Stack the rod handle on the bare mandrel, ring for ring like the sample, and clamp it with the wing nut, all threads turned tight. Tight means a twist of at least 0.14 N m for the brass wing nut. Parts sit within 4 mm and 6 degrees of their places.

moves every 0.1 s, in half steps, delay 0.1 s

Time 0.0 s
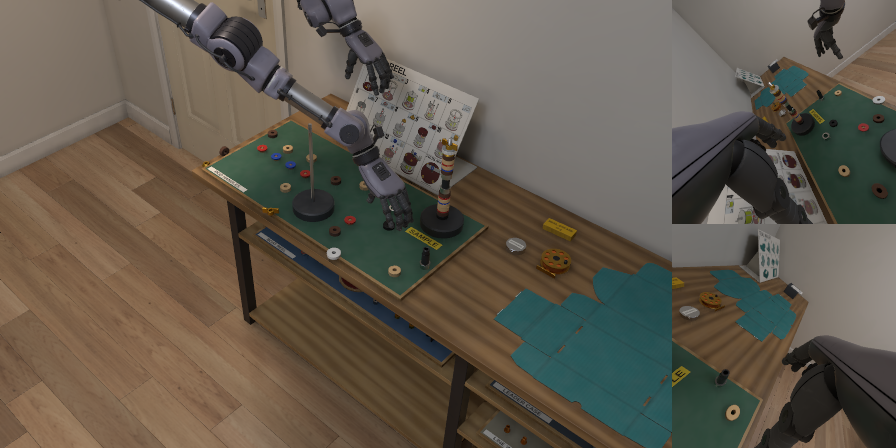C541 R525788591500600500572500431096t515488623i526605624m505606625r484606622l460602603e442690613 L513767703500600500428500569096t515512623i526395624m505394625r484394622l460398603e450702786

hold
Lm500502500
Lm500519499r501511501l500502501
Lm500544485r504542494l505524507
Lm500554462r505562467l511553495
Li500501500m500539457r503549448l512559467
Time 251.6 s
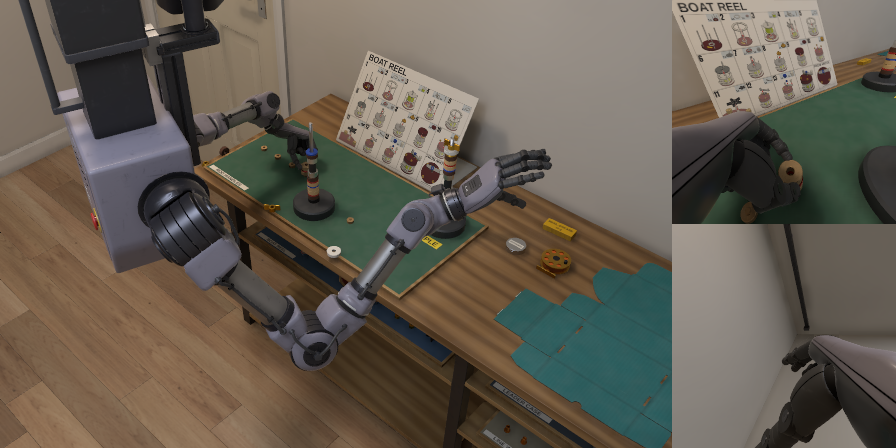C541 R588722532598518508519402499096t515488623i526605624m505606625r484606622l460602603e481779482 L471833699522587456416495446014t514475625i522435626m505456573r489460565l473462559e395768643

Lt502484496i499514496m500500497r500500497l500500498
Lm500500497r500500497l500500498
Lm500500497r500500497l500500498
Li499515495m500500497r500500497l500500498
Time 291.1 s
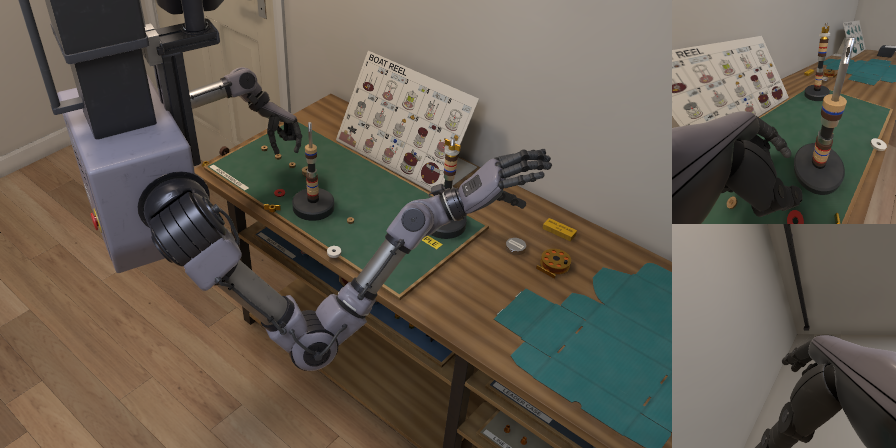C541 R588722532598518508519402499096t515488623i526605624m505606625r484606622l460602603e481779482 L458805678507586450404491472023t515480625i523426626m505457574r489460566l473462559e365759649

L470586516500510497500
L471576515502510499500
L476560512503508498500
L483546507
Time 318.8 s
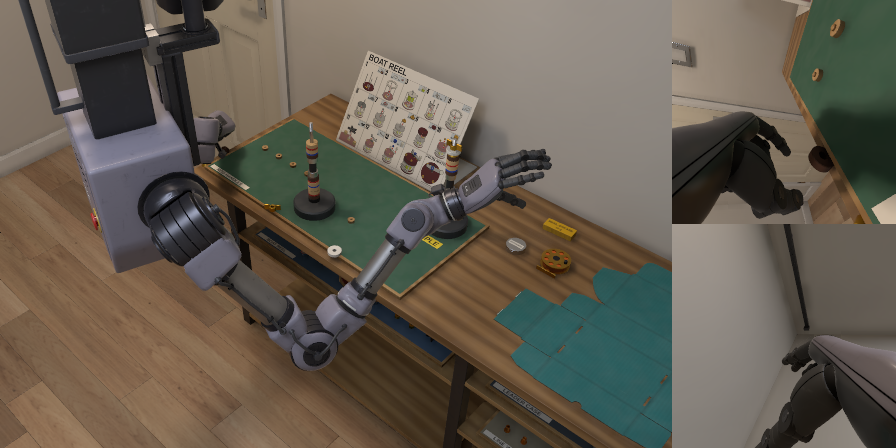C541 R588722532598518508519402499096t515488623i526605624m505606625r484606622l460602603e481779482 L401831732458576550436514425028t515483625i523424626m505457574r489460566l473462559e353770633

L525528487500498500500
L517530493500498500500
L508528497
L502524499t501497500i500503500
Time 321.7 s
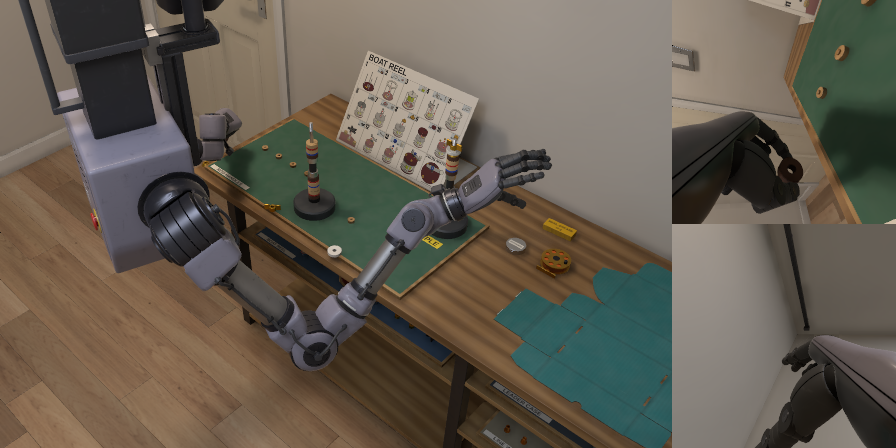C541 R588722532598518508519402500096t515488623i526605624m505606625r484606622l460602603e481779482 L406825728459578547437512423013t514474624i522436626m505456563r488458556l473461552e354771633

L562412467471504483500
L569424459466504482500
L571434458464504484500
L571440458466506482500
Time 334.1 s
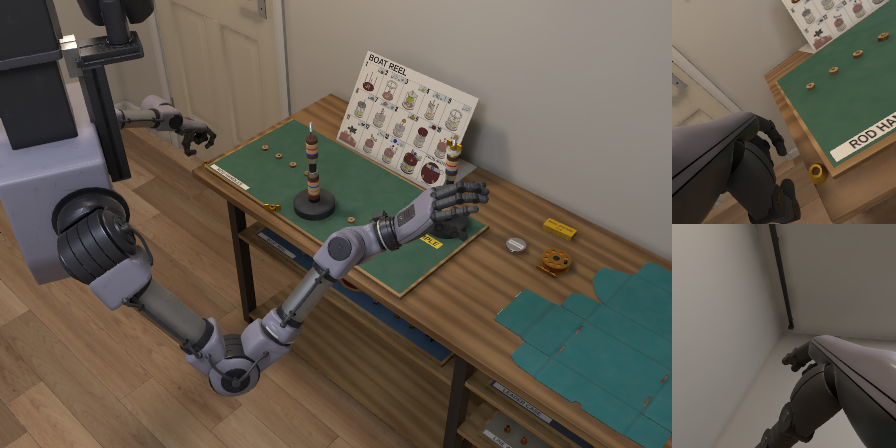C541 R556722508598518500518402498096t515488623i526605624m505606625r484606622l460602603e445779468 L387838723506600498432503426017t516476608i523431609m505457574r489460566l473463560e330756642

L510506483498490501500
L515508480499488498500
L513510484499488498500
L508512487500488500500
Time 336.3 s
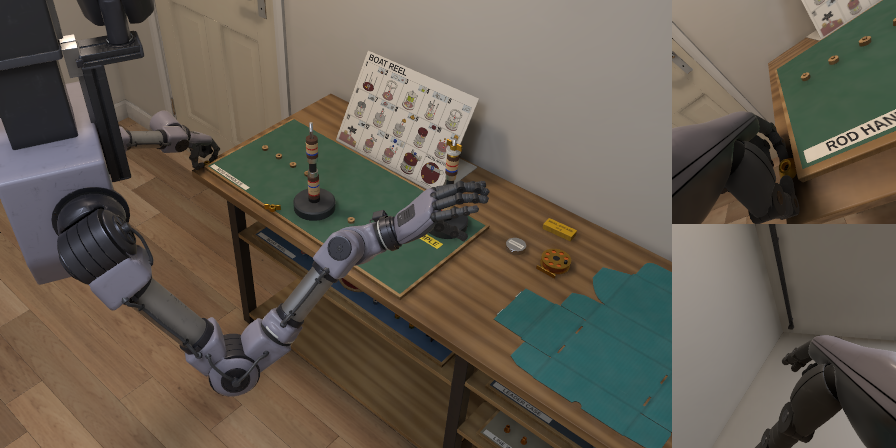C541 R556722508598518500518402498096t515488623i526605624m505606625r484606622l460602603e445779468 L391846717506600498443502418010t516472608i522437610m505457574r489460566l473463560e334765636

Lt501495498i500507496m500500497r500500497l500500497
Lt501494498m500500497r500500497
Lt501492498i499509496m500500497r500500497l500500497
Lm500500497r500500497
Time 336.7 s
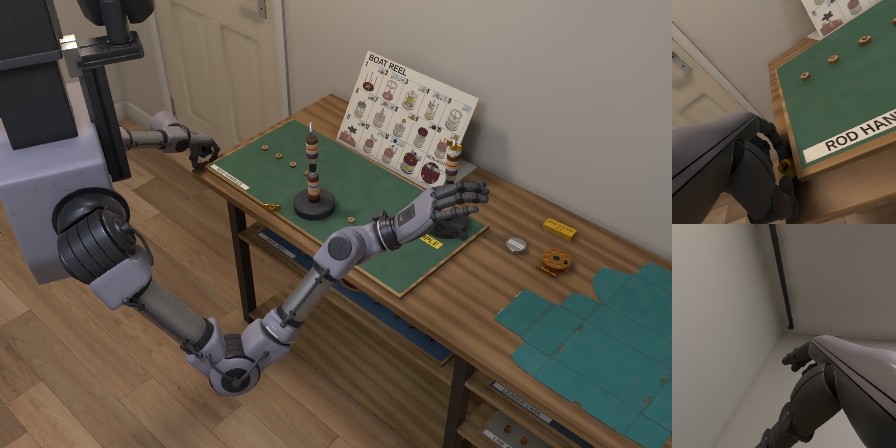C541 R556722508598518500518402498096t515488623i526605624m505606625r484606622l460602603e445779468 L391847717506600498443502418011t515472608i522437610m505456571r489460563l473463557e334766636

Lm500500497r500500497l500500498
Lm500500497r500500497l500500498
L498500497
L498494497m500500497r500499497l500499498
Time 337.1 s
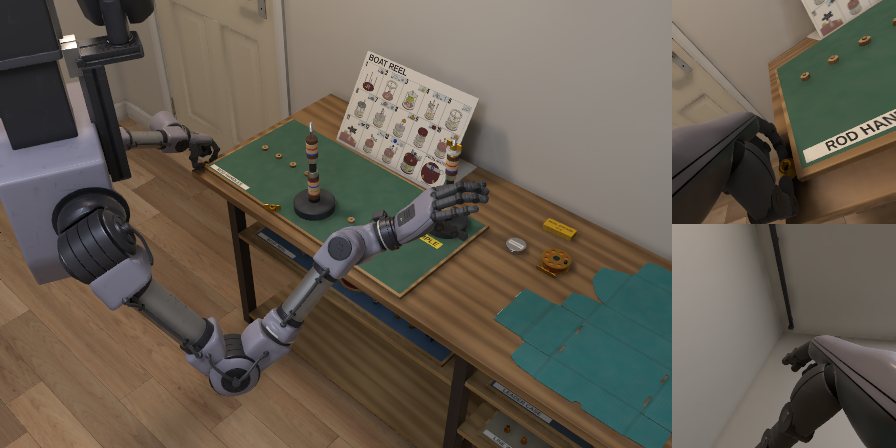C541 R556722508598518500518402498096t515488623i526605624m505606625r484606622l460602603e445779468 L391847717506600498443502418010t515472608i522437610m505456567r489460559l473463554e334766636

L499486498
L500480500m500500497l500499498
L501480502m500499498r500499499
L500480500
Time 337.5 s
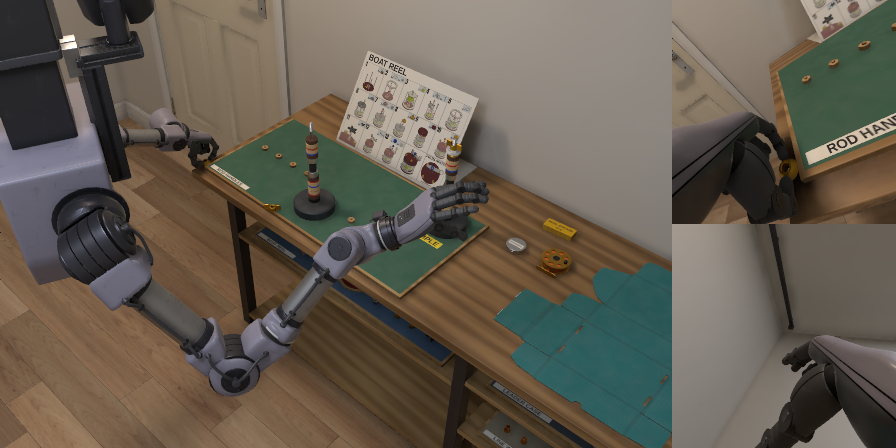C541 R556722508598518500518402498096t515488623i526605624m505606625r484606622l460602603e445779468 L391844717506600498443502418010t515473609i522438610m505456564r488459557l473461552e331764636

L500486500m500499499r500499499l500499499
L500494500
hold
hold
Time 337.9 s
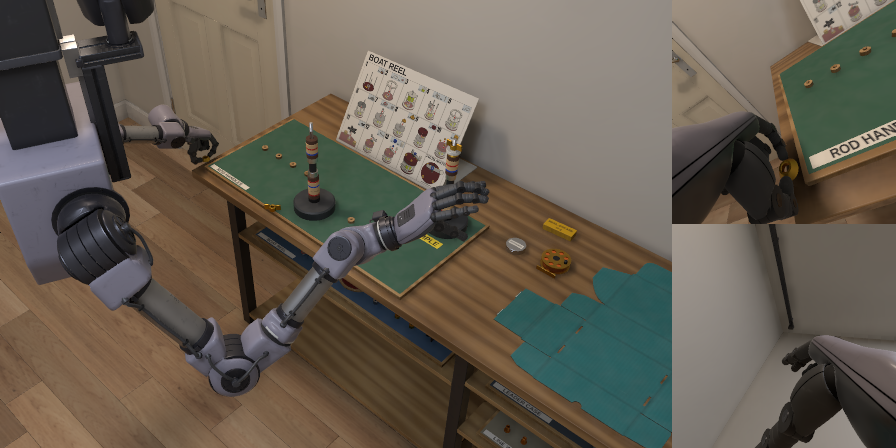C541 R556722508598518500518402498096t515488623i526605624m505606625r484606622l460602603e446779468 L391841717506600498443502418011t515473609i522438610m505455563r488458556l472461551e329762637

hold
L504490499
L510476498
L527462493
L547450487
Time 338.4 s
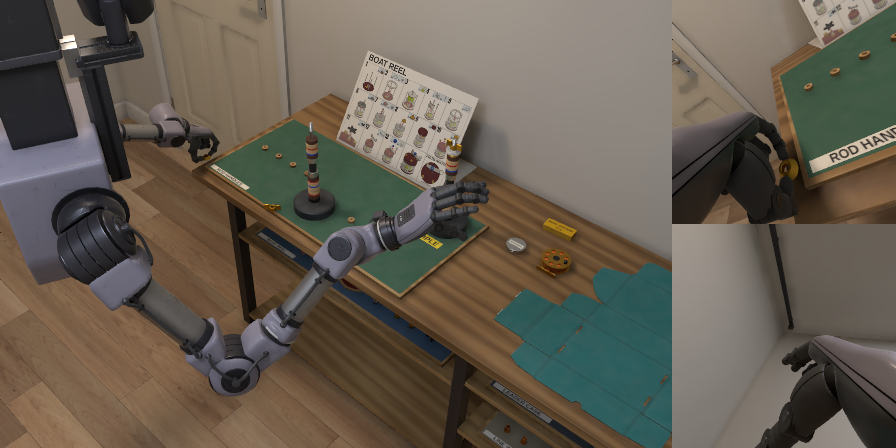C541 R556722508598518500518402498096t515488623i526605624m505606625r484606622l460602603e445779468 L392839717506600498443502418011t515473609i522438610m505455563r488458556l472460551e328760638

L567438480501502502500t502491496r500499500l500499500
L577432473500506503500
L582430467500510503500
L581432466500512503500
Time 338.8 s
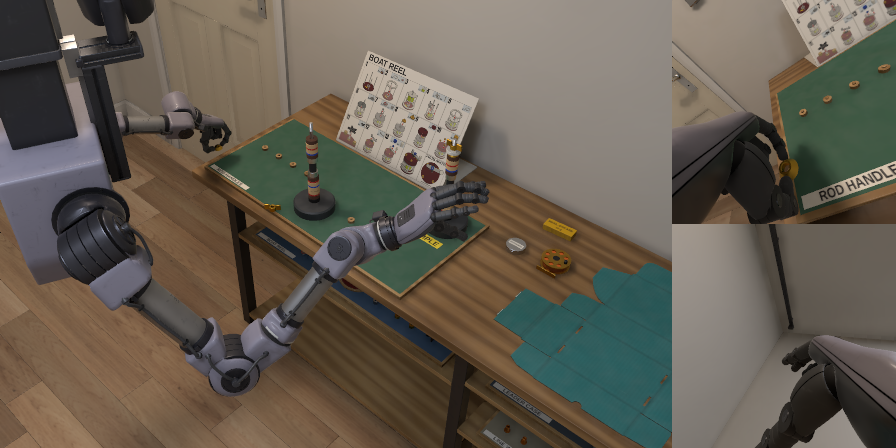C541 R556722508598518500518402498096t515488623i526605624m505606625r484606622l460602603e445779468 L405826713505600499442502419011t515472609i522438610m505455563r488457556l472460551e329758640

L581432463500512503500
L580434461500512503500
L579434460498514501500
L581434458498516501500
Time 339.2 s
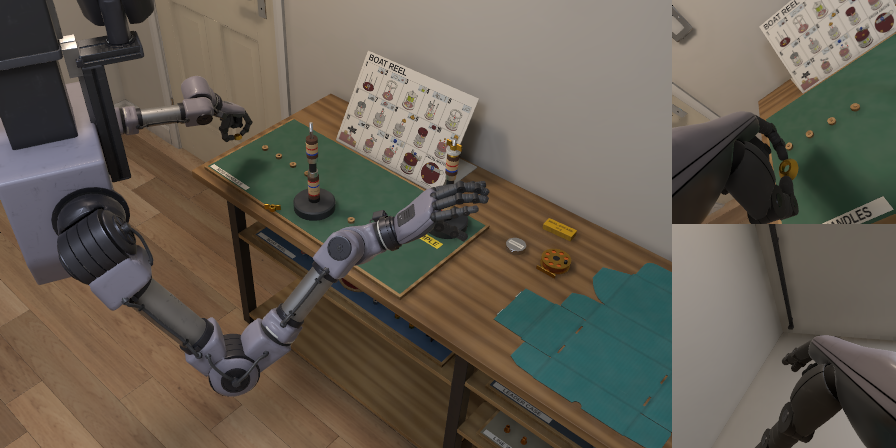C541 R556722508598518500518402498096t515488623i526605624m505606625r484606622l460602603e445779468 L422812705503600498435501424011t515472608i522438610m505455563r488457556l472460551e336760641

L578436458497516502500
L578434455498518501500
L577434453498518501500
L576434455497518500500
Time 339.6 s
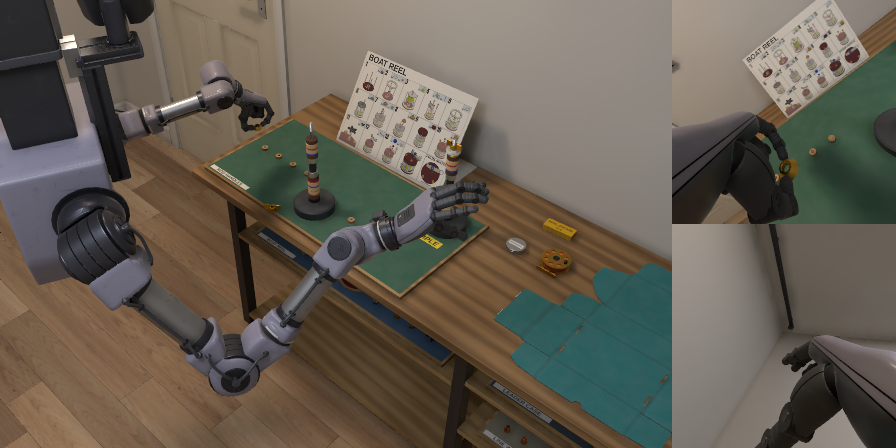C541 R556722508598518500518402498096t515488623i526605624m505606625r484606622l460602603e445779468 L439797695501600497426499432011t515472608i522438610m505455563r488457556l472460551e350765640

L576434455497518500500
L574434453497518500500
L572438450496518501500
L572438450496518501500
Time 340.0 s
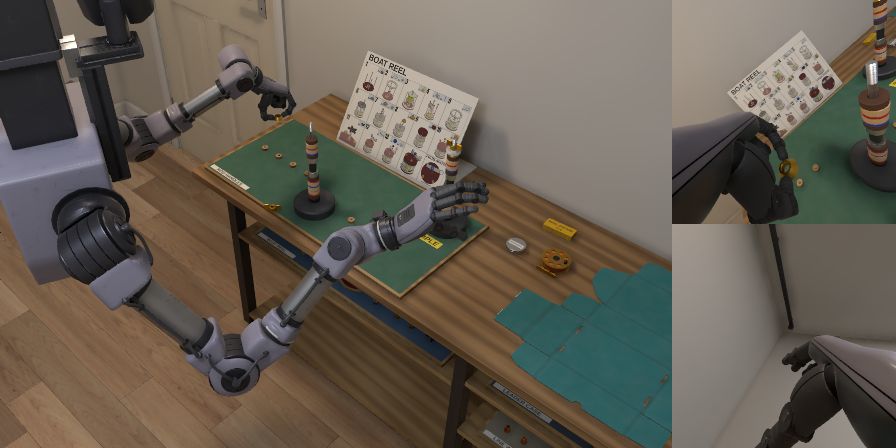C541 R556722508598518500518402498096t515488623i526605624m505606625r484606622l460602603e445779468 L455783685501600495418498443011t515472608i522438610m505455563r488457556l472460551e371768636

L571442448497518500500
L565448447498516501500
L552464449498512501500
L538480456500508500500
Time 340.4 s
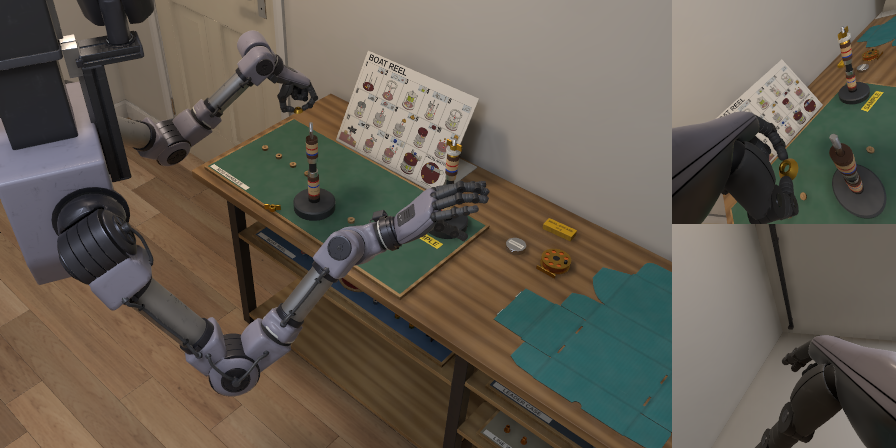C541 R556722508598518500518402498096t515488623i526605624m505606625r484606622l460602603e445779468 L470771674500600493411497454011t515472608i522438610m505455563r488457556l472460551e392766630

L522494468500504500500
L510502479
L502504489
L500502497
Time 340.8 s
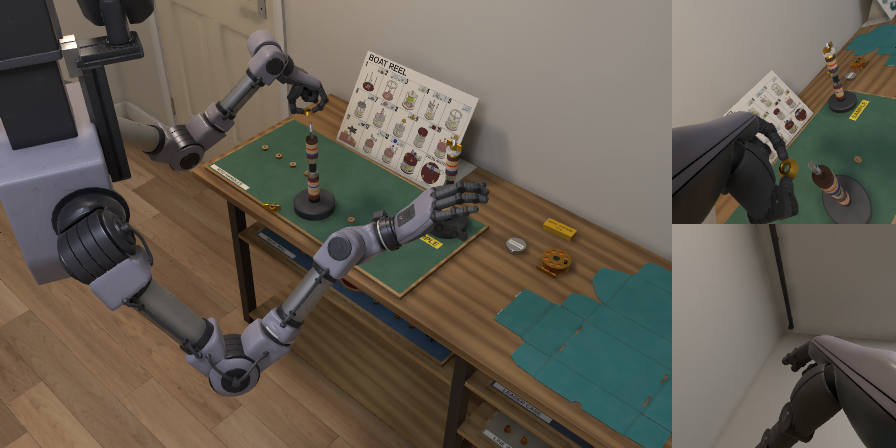C541 R556722508598518500518402498096t515488623i526605624m505606625r484606622l460602603e445779468 L476768666499600493410496458011t515472608i522438610m505455563r488457556l472460551e399766624

hold
hold
L501502494
L504504488
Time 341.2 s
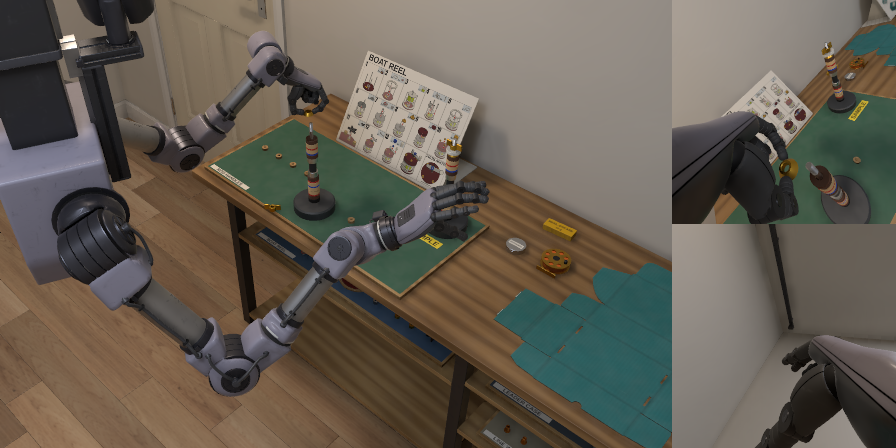C541 R556722508598518500518402498096t515488623i526605624m505606625r484606622l460602603e445779468 L476768666499600493410496457011t515472608i522438610m505455563r488457556l472460551e399766624

L506506481
L507506478500500497500
L506506481
L504506485
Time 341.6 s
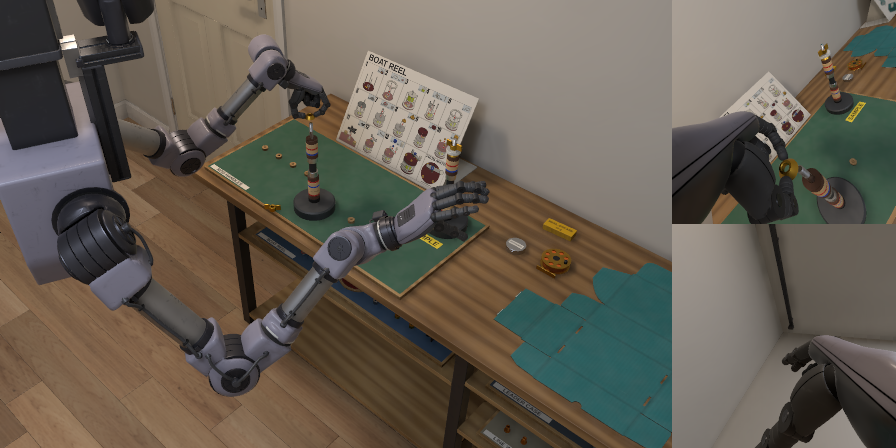C541 R556722508598518500518402498096t515488623i526605624m505606625r484606622l460602603e445779468 L477769662500600493410497457011t515472608i522438610m505455563r488457556l472460551e399768621

L503504491
L500506497
L500506500
L500508500
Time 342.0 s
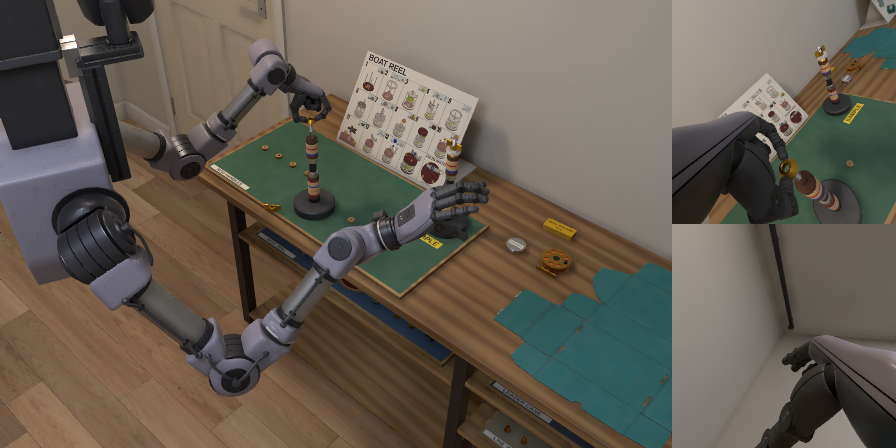C541 R556722508598518500518402498096t515488623i526605624m505606625r484606622l460602603e445779468 L478771660501600493410498457011t515472608i522438610m505455563r488457556l472460551e400769619

L500508500t503491496i499507497
L500510500
L500512500
L500514500t499496500i499505498
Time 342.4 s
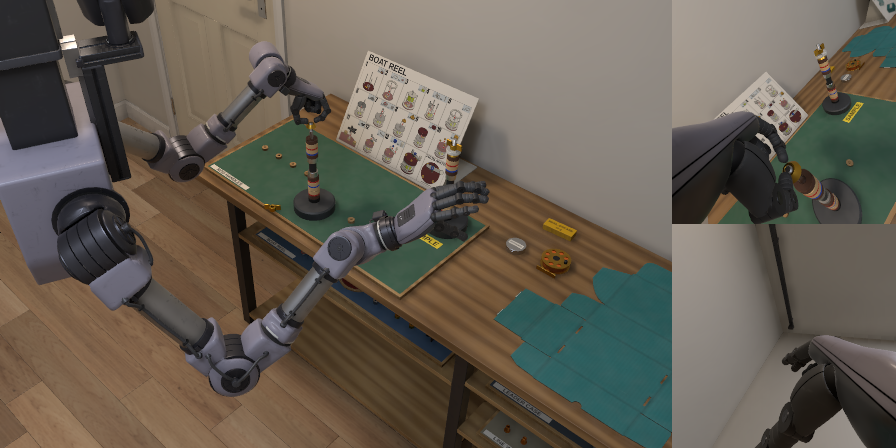C541 R556722508598518500518402498096t515488623i526605624m505606625r484606622l460602603e445779468 L478772660501600493410498457002t517466606i522443607m505455563r488457556l472460551e399770619

L500516500t498500502i500502500
L503522500t498501503i500500501m500501502r500501502l500501502
L503534500501500502500m500501503r500501503l500501503
L502532499t500497500i500503500
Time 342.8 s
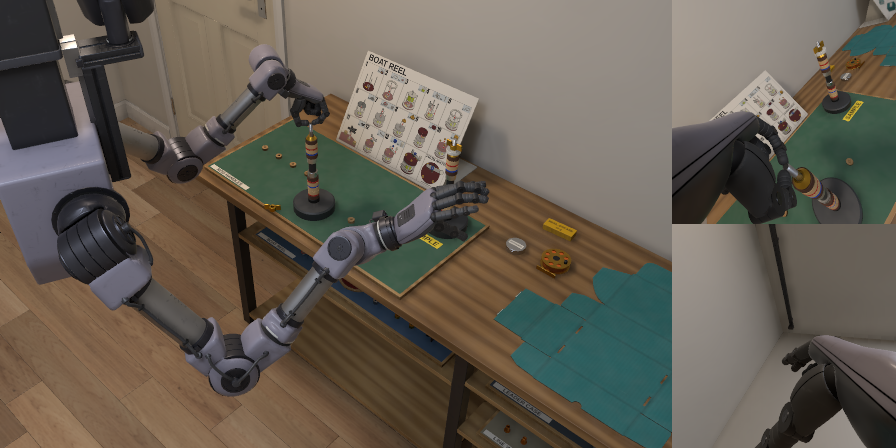C541 R556722508598518500518402498096t515488623i526605624m505606625r484606622l460602603e445779468 L478774660501600493410498457001t516466606i522446607m505455563r488457556l472460551e398771618

L500528500t501495499i500504499m500500501r500501500l500501500
L500522500t501494499i500504499m500499499r500500499l500500499
L502518499i500504499m500499498r500499498l500499498
L500514497t502493498
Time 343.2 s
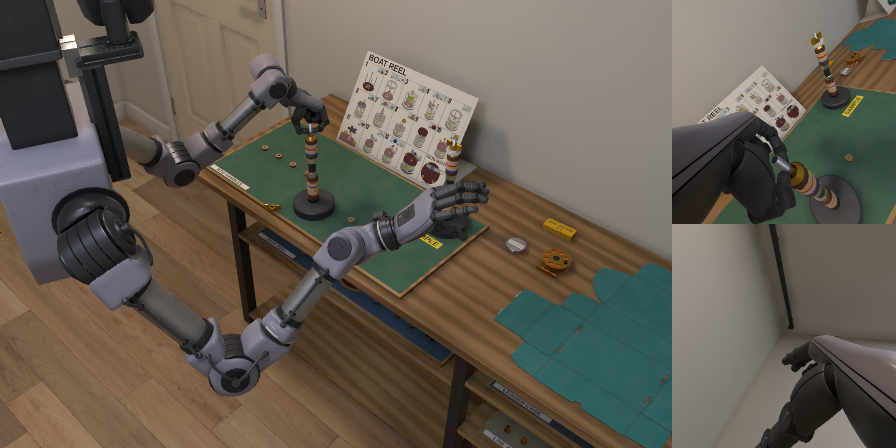C541 R556722508598518500518402498096t515488623i526605624m505606625r484606622l460602603e445779468 L478781661500600494410498457000t515466607i521447607m505456565r488458558l473461553e396773617

L502510496i500505498
L502512496t502492497m500500499r500500499
hold
Lt503493498
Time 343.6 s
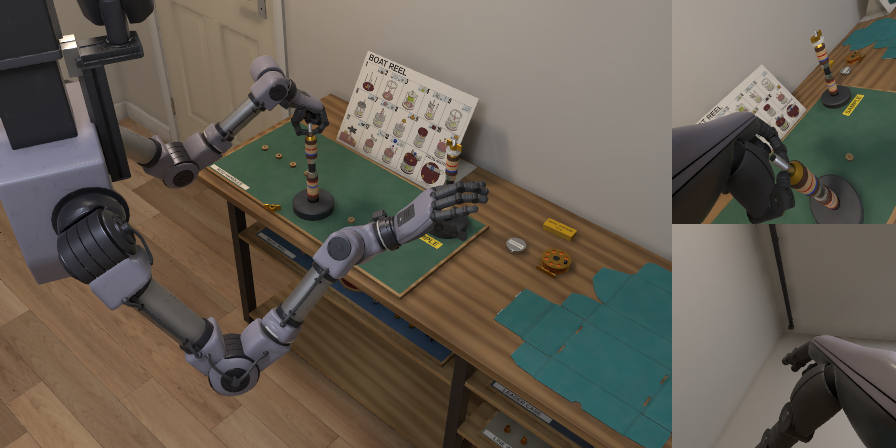C541 R556722508598518500518402498096t515488623i526605624m505606625r484606622l460602603e445779468 L477782661501600494410498457000t514466607i521448608m505455563r488457556l472460551e396773617

Lt504493499i500505498
hold
Lt503494499
L500504497t503497500i500500499m500501502r500501502l500501501
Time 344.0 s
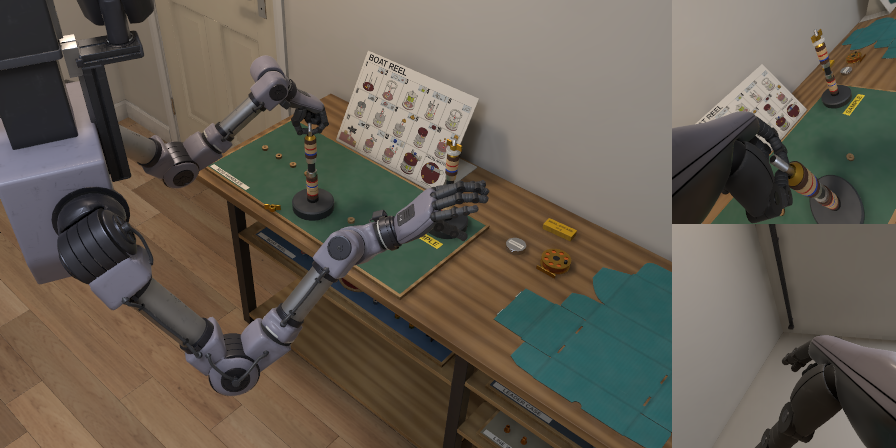C541 R556722509598518500518402498096t515488623i526605624m505606625r484606622l460602603e445779468 L478782661501600494410498457000t513463606i521449607m505455563r488457556l472460551e396773617

L500498500t502500502i500497501m500500506r500501505l501502505
L500496500t502505502i501490502m500501510r500503507l500501506
L501496502t502510503i501487502m500501508r500502507l500501505
Lt503514502i501486501m500500505r500501505l500501504
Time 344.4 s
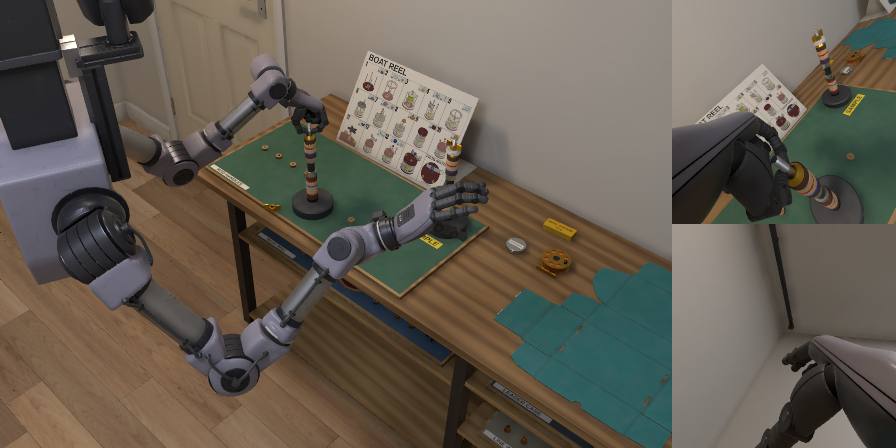C541 R556722508598519500518402498096t515488623i526605624m505606625r484606622l460602603e445779468 L477781662500600494409498458000t513463607i522446608m505456569r489459561l473462556e396773618

Lt503516502i501488501m500500502
Lt503515501
Lt500506499
L500498503t499499499i500498500
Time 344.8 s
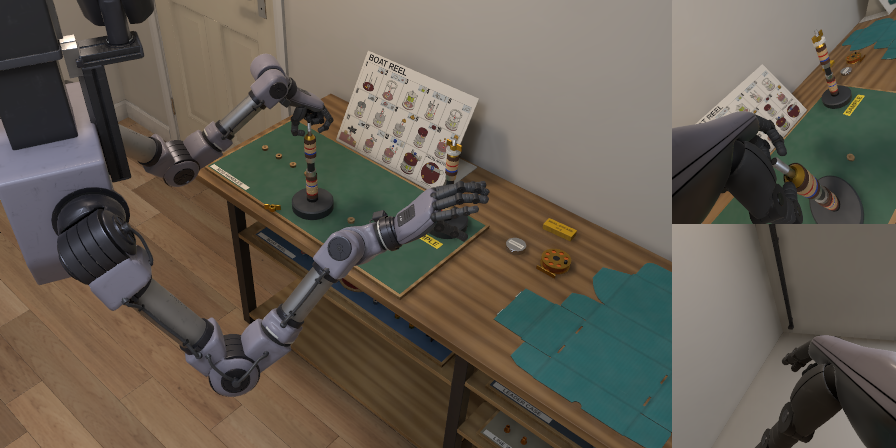C541 R556722508598518500518402498096t515488623i526605624m505606625r484606622l460602603e446779468 L478781662500600494409498458023t517482610i523430610m505457574r489460566l473463560e396772618

L496498512t499499499i501496500
L493496525
L489490540
L488482550500502500500
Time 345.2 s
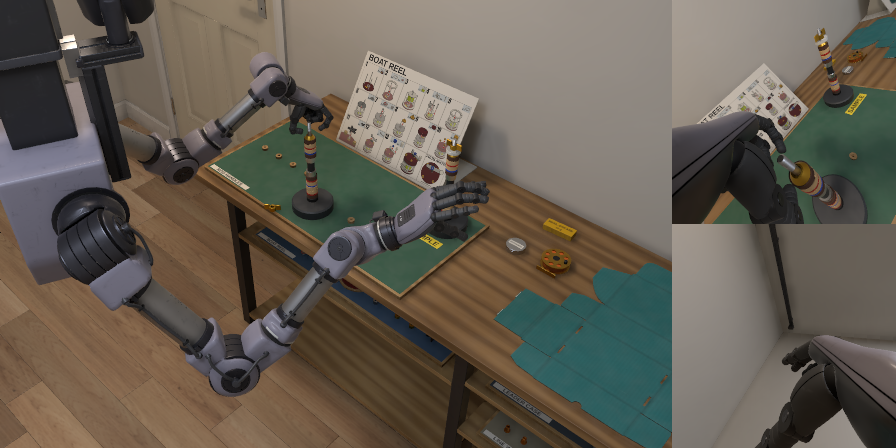C541 R556722508598518500518402498096t515488623i526605624m505606625r484606622l460602603e446779468 L477781664500600494410498457026t516482608i523426610m505457574r489460566l473463560e395772620

L490470538501506502500
L494460512503510505500
L501450477507516507500
L511450449509524509500
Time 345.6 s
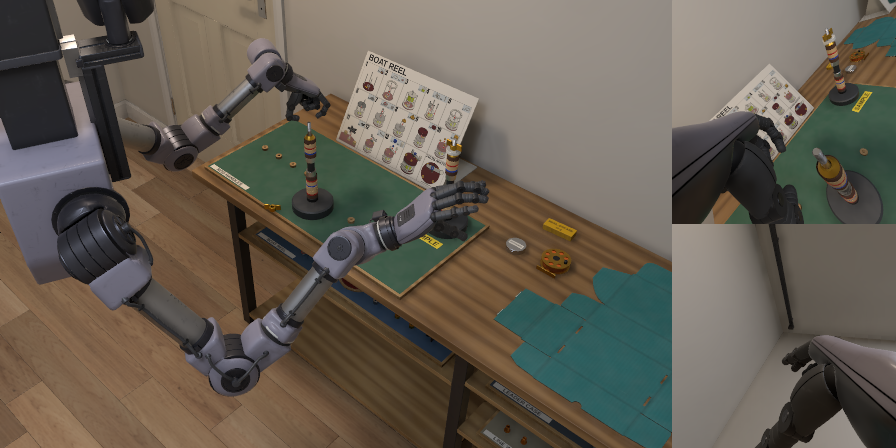C541 R556722508598518500518402498096t515488623i526605624m505606625r484606622l460602603e445779468 L474775672498600495408496461027t516483608i523425610m505457574r489460566l473463560e395767626

L518468429508528511500
L523494421506530513500
L528524415504534509500
L533550418503536508500
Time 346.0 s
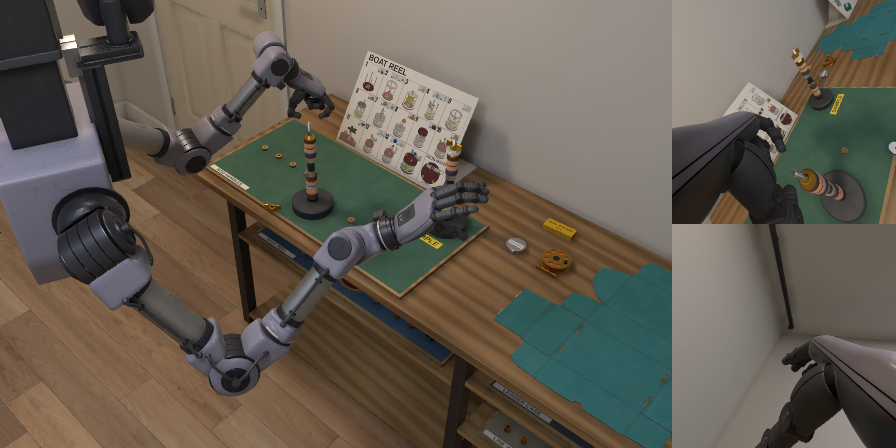C541 R556722508598518500518402498096t515488623i526605624m505606625r484606622l460602603e445779468 L478768658491600502402491480027t516483608i523425610m505457574r489460566l473463560e405766618

L534572423502536506500
L536584429499536506500
L534590437497534502500
L532592441496532501500
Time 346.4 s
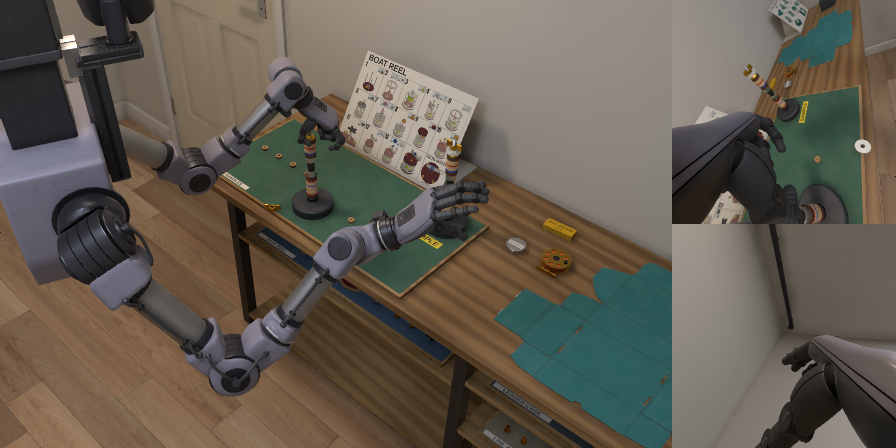C541 R556722508598518500518402498096t515488623i526605624m505606625r484606622l460602603e445779468 L485782642487599506401487506027t516483608i523425610m505457574r489460566l473463560e409770605

L528594446496530498500
L526596450495530496500
L525598451492530496500
L522598455491530494500
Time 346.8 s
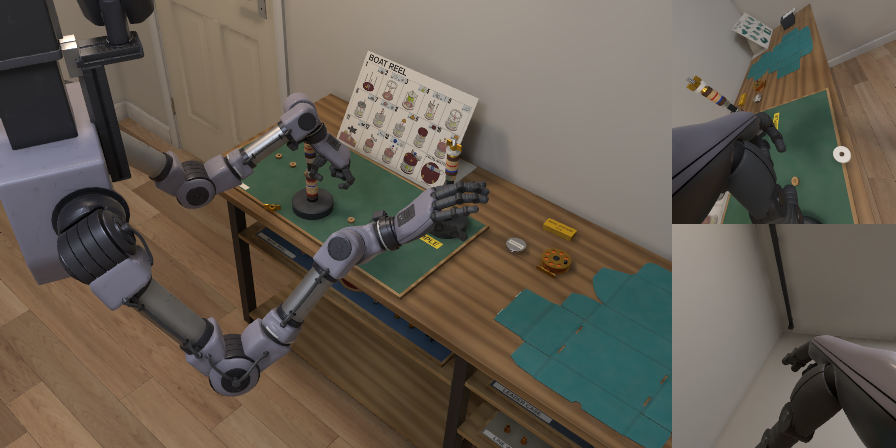C541 R556722508598518500518402498096t515488623i526605624m505606625r484606622l460602603e445779468 L491803630489599506405487530027t516483608i523425610m505457574r489460566l473463560e409774597

L519596457490528492500
L515592463489526491500
L511580470489520491500
L508560480490514492500
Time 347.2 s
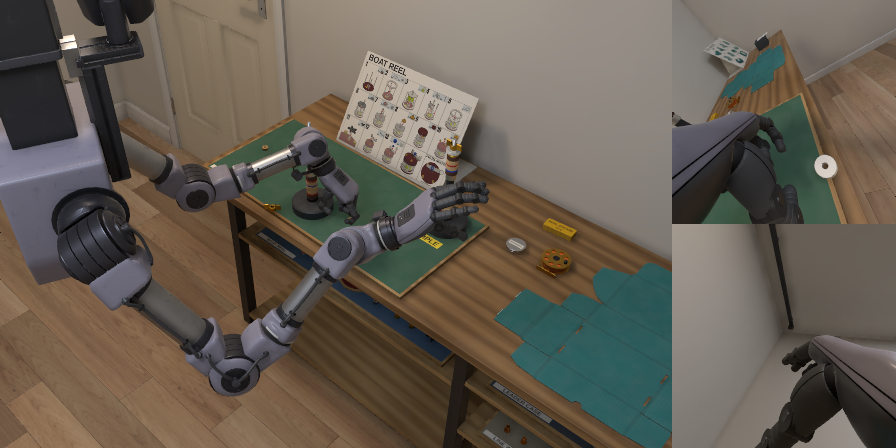C541 R556722508598518500518402498096t515488623i526605624m505606625r484606622l460602603e445779468 L496823620494600500414495550027t516483608i523425610m505457574r489460566l473463560e409774595

L506542488493510493500
L503524493497506495500
L500512497
L499504498499500498500
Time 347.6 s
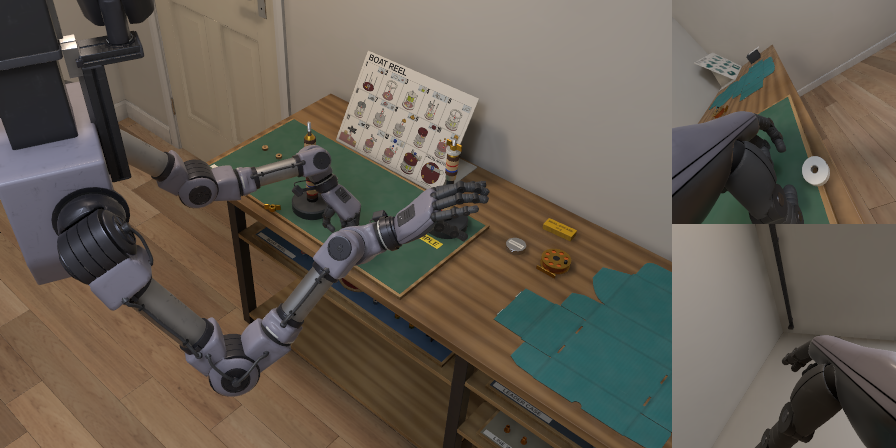C541 R556722508598518500518402498096t515488623i526605624m505606625r484606622l460602603e445779468 L497833617498600495418501557027t516483608i523425610m505457574r489460566l473463560e411772597

hold
hold
L497502495498502501500
L493504490
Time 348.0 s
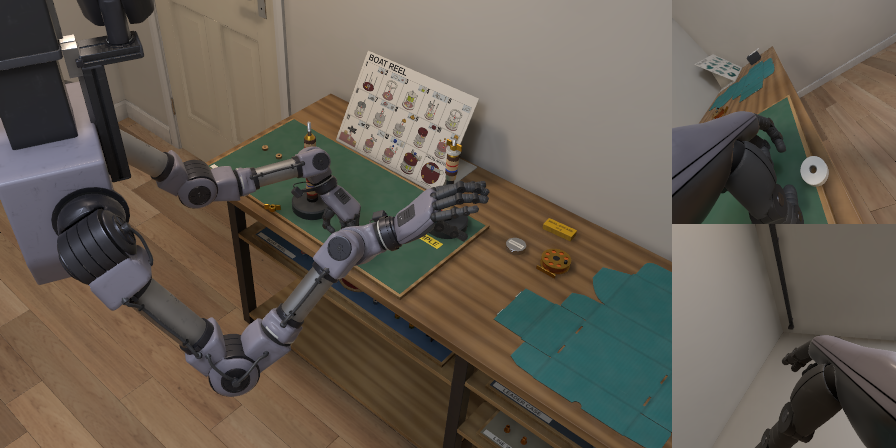C541 R556722508598518500518402498096t515488623i526605624m505606625r484606622l460602603e445779468 L497834616499600495418502557027t516483608i523425610m505457574r489460566l473463560e410772597

L486510480
L481518477500502500500
L483526480
L490530490
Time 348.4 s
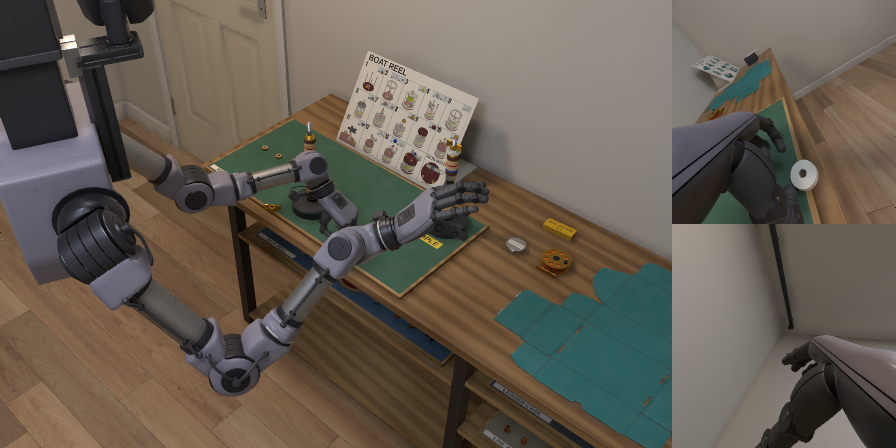C541 R556722508598518500518402498096t515488623i526605624m505606625r484606622l460602603e446779468 L494836613498600494419502558027t516483608i523425610m505457574r489460566l473463560e408775594

L498530497
L500524500
L500516500
L500510500
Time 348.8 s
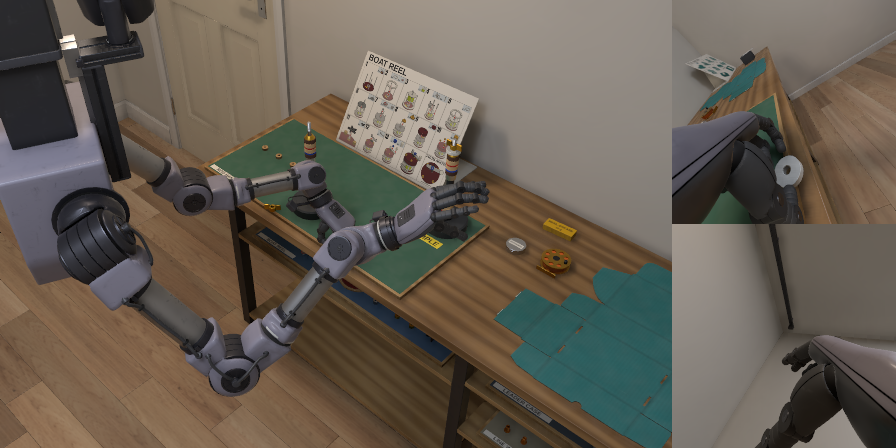C541 R556722508598518500518402498096t515488623i526605624m505606625r484606622l460602603e446779468 L493842611498600494419502559027t516483608i523425610m505457574r489460566l473463560e408775594

hold
hold
Lt500497501i500502500
Lt500494501i500505500
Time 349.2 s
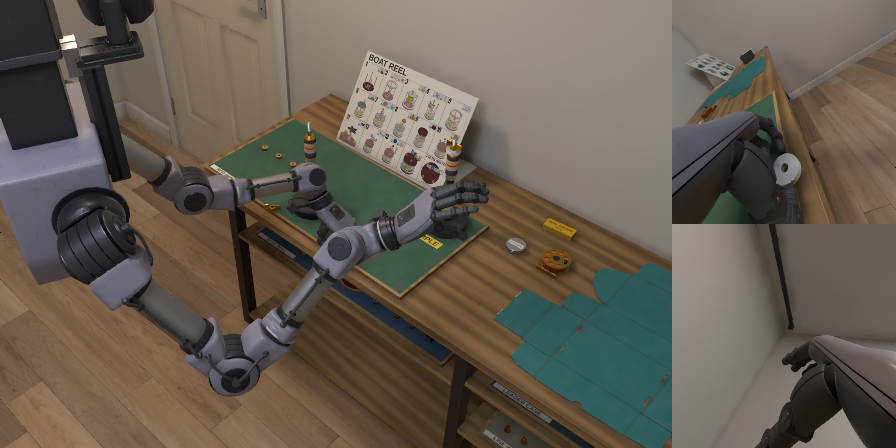C541 R556722508598518500518402498096t515488623i526605624m505606625r484606622l460602603e445779468 L493843611498600494419502559027t516483608i523425610m505457574r489460566l473463560e408775594

Lt499494500i499505500
Li499505500
Lt500501499i500501499
Lt501499499i500503498m500500498r500500499l500500499
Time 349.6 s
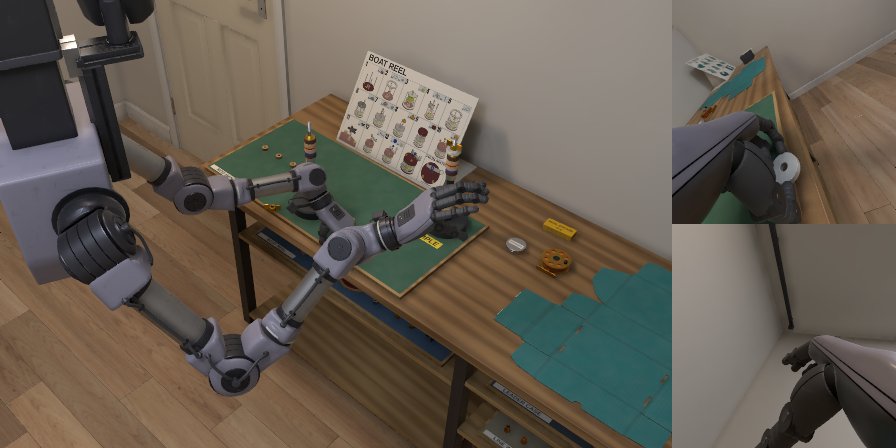C541 R556722508598518500518402498096t515488623i526605624m505606625r484606622l460602603e445779468 L493843611498600494419502559020t515478609i523430610m505457574r489460566l473463560e408775594

Lt501497499i500504498m500500497r500500497l500500497
Lt501496499m500500497
Li500504499m500500497r500500497l500500497
Lt501496499m500500497r500500497l500500498
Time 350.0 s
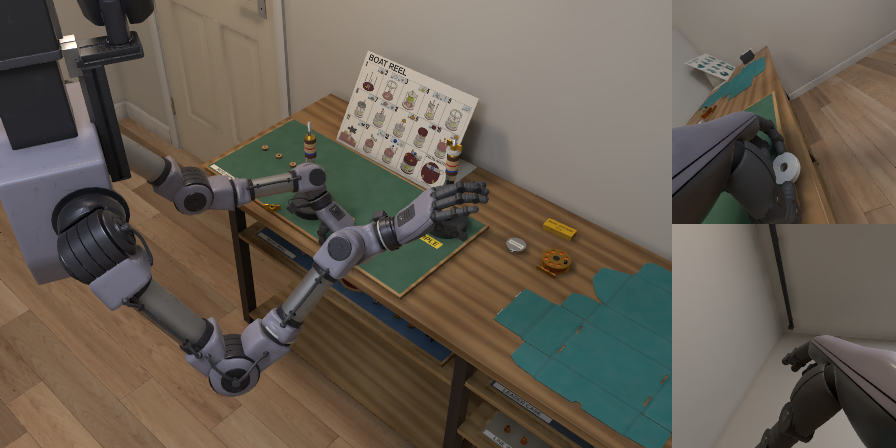C541 R556722508598518500518402498096t515488623i526605624m505606625r484606622l460602603e445779468 L493843611498600494419502559020t516478608i523430609m505457571r489460563l473463557e408775594

Lm500500497l500500498
L500498500m500500497r500500497l500500498
L500490500
L504478502m500500497r500499498l500499498
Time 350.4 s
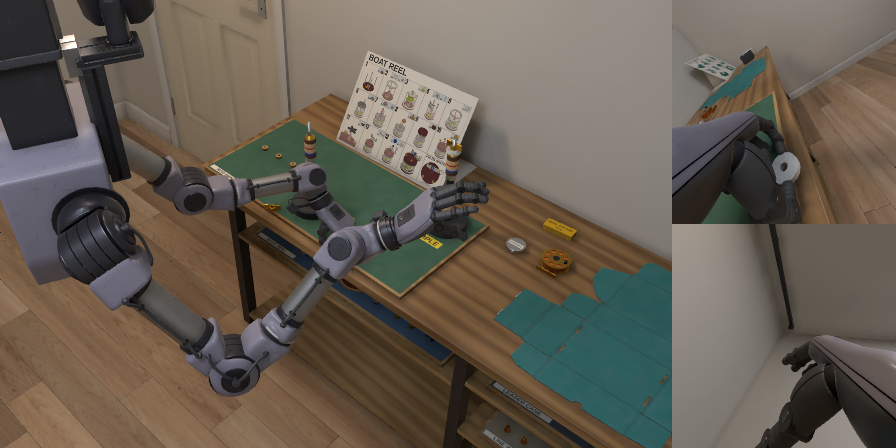C541 R556722508598518500518402498096t515488623i526605624m505606625r484606622l460602603e445779468 L493843611498600494419502559019t516478608i523430609m505456567r489460559l473463554e408775594

L511458509501500502500
L519438521504498502500
L523418530507490503500m500499499r500499499l500499499
L517408535509484506500
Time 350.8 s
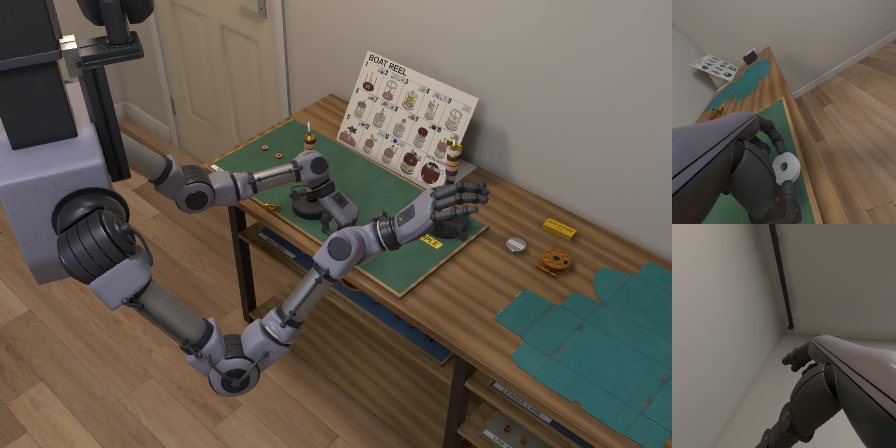C541 R556722508598518500518402498096t515488623i526605624m505606625r484606622l460602603e445779468 L496833614498600496418500557019t516478608i523430609m505456565r488459558l473462553e409774594

L510402539509478506500
L505402545506476505500
L499404552502474503500
L495408552500472503500
